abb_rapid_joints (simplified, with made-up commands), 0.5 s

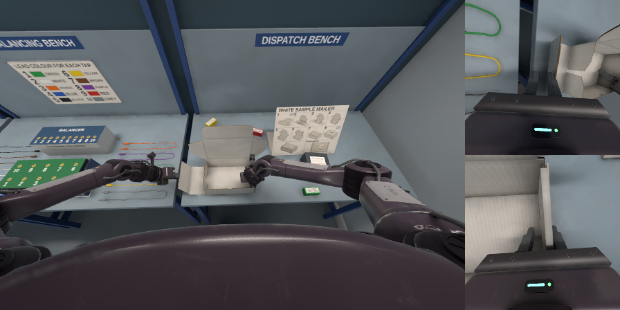R joints 47 30 -92 84 -41 -52 121, 456 -115 21, 36 -10 -93, 1 -99 12, 34. L joints 44 64 -86 89 -27 5 110, 452 262 67, 27 -46 -85, 1 -88 48, 19. Torso joints 945. Base. Camera 120 0 792, 53 -2 -85, -3 -100 0
T_ROB_R: MoveAbsJ [46.5,29.8,-92.3,83.5,-41.2,-51.8,121.1], v10, fine, tool0;
T_ROB_R: g_MoveTo 34.2;
T_ROB_L: MoveAbsJ [44.1,63.9,-86.3,88.7,-27.3,4.8,109.6], v10, fine, tool0;
T_ROB_L: g_MoveTo 18.7;
Set_torso [945.4];
Set_base [0.0,0.0,0.0];

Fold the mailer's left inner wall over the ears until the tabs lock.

T_ROB_R: MoveAbsJ [46.5,29.6,-93.9,82.8,-38.3,-52.2,120.3], v20, fine, tool0;
T_ROB_L: MoveAbsJ [43.7,60.9,-87.3,91.4,-22.8,4.8,113.7], v150, fine, tool0;
T_ROB_L: g_MoveTo 68.5;
Set_torso [943.0];
Set_base [0.0,0.2,0.0];
